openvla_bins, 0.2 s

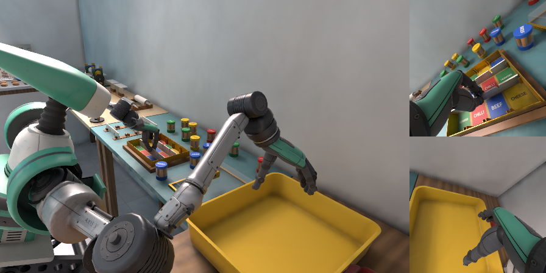R 179 113 648, -4 92 39, 100 1 9, 96, tips 15 -12 123, 21 106 124, 4 106 125, -13 107 122, -28 104 102. L -221 49 1152, 0 89 45, -73 31 -61, 0, tips 15 -39 125, 24 -52 126, 6 -53 126, -10 -43 56, -22 -42 51. Base. Camera 541, 4 -92 -39

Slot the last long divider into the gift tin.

128 128 128 128 128 128 255 128 128 128 128 128 128 128 128 128 128 128 128 128 128 128 128 128 128 128 128 128 4 127 130 128 128 124 128 128 125 128 128 128 128 128 128 128 128 128 128
